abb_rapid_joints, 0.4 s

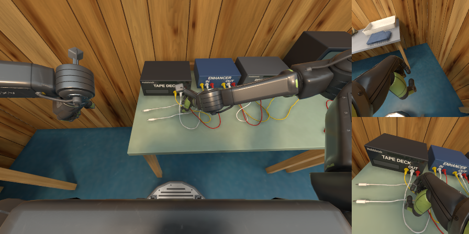R joints 101 32 -118 120 -142 56 -52, 477 -29 883, 7 42 -90, 99 -16 1, 6, tips 17 31 106, 18 62 108, 6 43 75, -9 40 66, -21 39 59. L joints 133 54 -134 135 -103 104 -1, 385 339 979, 39 7 -92, 19 -98 0, 7, tips 17 -31 106, 18 -63 108, 6 -44 74, -10 -40 66, -22 -39 60. Torso joints 368. Base. Head 0 54. Camera 95 1 1327, 59 0 -81, 0 -100 0
T_ROB_R: MoveAbsJ [101.5,32.3,-118.0,119.6,-141.6,56.2,-52.0], vmax, fine, tool0;
T_ROB_R: g_MoveTo 6.5;
T_ROB_R: Set_thumb [17.3,31.4,106.0];
T_ROB_R: Set_index [18.0,62.4,107.6];
T_ROB_R: Set_middle [6.3,43.3,74.6];
T_ROB_R: Set_ring [-9.5,39.8,65.8];
T_ROB_R: Set_little [-21.3,39.2,59.2];
T_ROB_L: MoveAbsJ [133.4,54.5,-133.5,134.5,-102.8,103.9,-1.3], vmax, fine, tool0;
T_ROB_L: g_MoveTo 7.0;
T_ROB_L: Set_thumb [17.4,-31.1,106.5];
T_ROB_L: Set_index [17.7,-62.5,108.3];
T_ROB_L: Set_middle [6.3,-43.6,74.0];
T_ROB_L: Set_ring [-9.6,-39.9,66.3];
T_ROB_L: Set_little [-21.7,-39.4,59.7];
Set_torso [367.8];
Set_base [0.0,0.0,0.0];
Set_head [0.0,53.9];

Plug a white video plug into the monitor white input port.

T_ROB_R: MoveAbsJ [101.4,20.5,-117.2,114.6,-139.3,49.3,-57.8], vmax, fine, tool0;
T_ROB_R: g_MoveTo 6.7;
T_ROB_R: Set_thumb [17.3,30.6,105.3];
T_ROB_R: Set_index [17.9,62.2,107.6];
T_ROB_R: Set_middle [6.2,43.3,74.7];
T_ROB_R: Set_ring [-9.5,39.6,65.6];
T_ROB_R: Set_little [-21.2,39.3,59.2];
T_ROB_L: MoveAbsJ [133.5,54.5,-133.4,134.5,-102.7,103.9,-1.4], vmax, fine, tool0;
T_ROB_L: g_MoveTo 6.9;
T_ROB_L: Set_thumb [17.3,-31.6,106.5];
T_ROB_L: Set_index [17.9,-62.8,107.5];
T_ROB_L: Set_middle [6.3,-43.9,73.8];
T_ROB_L: Set_ring [-9.6,-39.8,66.3];
T_ROB_L: Set_little [-21.5,-39.4,59.8];
Set_base [0.0,-0.1,0.0];
Set_head [-0.1,53.9];
